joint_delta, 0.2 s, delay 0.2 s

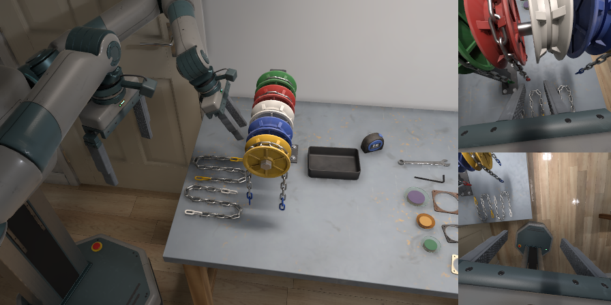R joints 120 10 -82 101 -58 96 -85, 438 56 1231, 0 0 -100, 0 -100 0, 128. L joints 117 74 -119 132 -114 74 -106, 539 419 1001, 45 11 -89, 24 -97 0, 44. Torso joints 705. Base. Camera 884 -384 1869, -29 60 -74, 92 38 -5

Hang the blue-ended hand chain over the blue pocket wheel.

R501500501500501500501500 L475334510507502511671500 T499 B500500500
